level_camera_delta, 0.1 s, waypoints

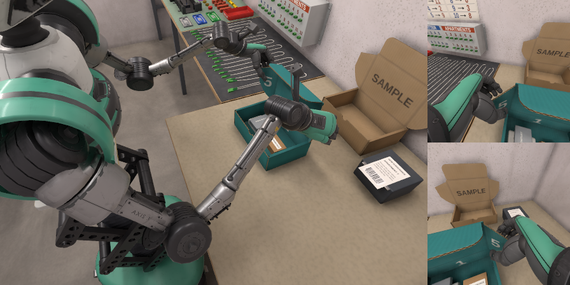R 265 517 493, 13 82 56, 97 0 -23, 36, tips 15 21 124, 21 72 125, 4 72 125, -12 72 121, -27 75 109. L 171 515 747, 46 82 -33, -59 1 -81, 36, tips 15 -21 124, 21 -72 126, 4 -72 125, -13 -73 122, -28 -74 110. Base. Camera 693, -3 76 65, 100 4 0

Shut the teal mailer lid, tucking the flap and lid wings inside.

R509500479493436500501t500499500i500501500m500501500l500500500 L487501515506568506500t500500500i500499500m500500500r500499500l500500500 B500500500
